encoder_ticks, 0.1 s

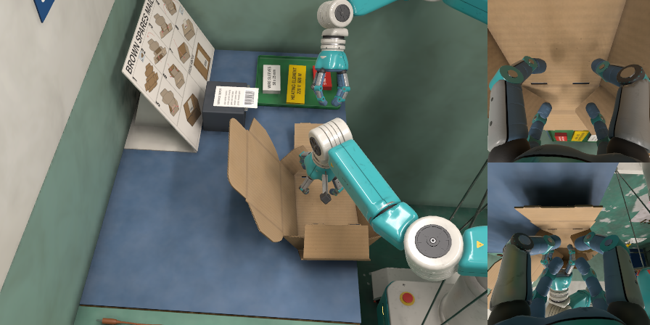R joints 63 69 -61 90 123 -65 -113, 497 -248 892, -1 64 -77, -73 52 45, 29, tips 0 -22 121, 19 0 120, 0 21 120, -20 0 120. L joints 77 12 -59 62 77 -79 -74, 520 -51 830, 0 -29 -96, 68 70 -21, 73, tips 0 44 123, 43 0 123, 0 -43 123, -43 0 123. Torso joints 380. Base. Camera 641 736 1821, 5 -64 -77, -100 -7 0
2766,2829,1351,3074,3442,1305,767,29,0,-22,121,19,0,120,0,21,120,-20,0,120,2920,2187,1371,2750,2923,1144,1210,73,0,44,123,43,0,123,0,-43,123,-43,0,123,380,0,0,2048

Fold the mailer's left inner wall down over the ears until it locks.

2798,2824,1340,3052,3474,1285,784,23,0,-22,121,19,0,121,0,20,121,-19,0,120,2933,2205,1342,2783,2911,1086,1245,76,0,45,123,45,0,123,0,-45,123,-45,0,123,380,0,0,2048
